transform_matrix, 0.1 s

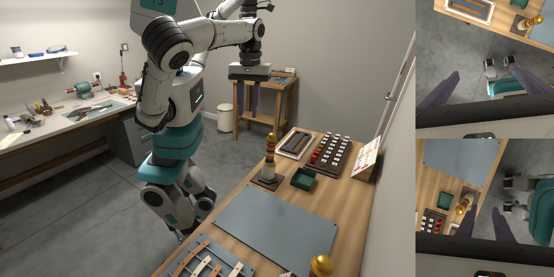R 361 -130 312, 0 0 -100, -98 22 0, 37. L 337 160 439, 0 0 -100, 0 -100 0, 128. Base. Camera 389 -832 604, -22 85 -49, 97 22 -5
right matrix: -0.221 -0.975 -0.001 0.361 -0.975 0.221 -0.002 -0.130 0.002 0.000 -1.000 0.312; gripper: 0.037
left matrix: 1.000 0.002 0.001 0.337 0.002 -1.000 -0.002 0.160 0.001 0.002 -1.000 0.439; gripper: 0.128
base: 0.000 0.000 0.000

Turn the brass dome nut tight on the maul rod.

done
